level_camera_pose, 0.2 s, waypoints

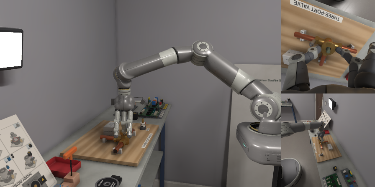R -81 414 1091, 0 100 0, -1 0 -100, 46, tips 0 -34 176, 30 124 157, 0 34 178, -30 125 157. Base. Camera 1379, 0 21 98, 100 1 0
R480603523500600500499500400046t500500500i500500500m500500500r500500500 B500500500

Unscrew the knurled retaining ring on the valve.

R480603523500600500517500401028t500508498i500494505m500484496r500494506
